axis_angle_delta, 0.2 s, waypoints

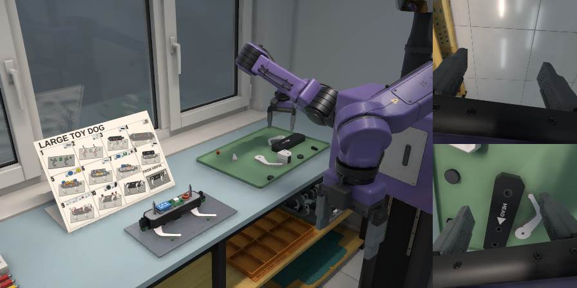R -133 -617 843, 1 1 -100, 53 -85 0, 88. L 492 151 1017, 0 0 -100, 0 100 0, 94. Base. Camera 1026 476 1461, -54 -73 -41, -80 60 -1

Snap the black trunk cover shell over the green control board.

right position: -7.1 -1.8 -1.7; rotation: -0.01 0.04 -1.00 18.5
left position: 0.0 0.0 0.0; rotation: 0.61 -0.79 -0.04 0.1
base: 0.0 0.0 0.0
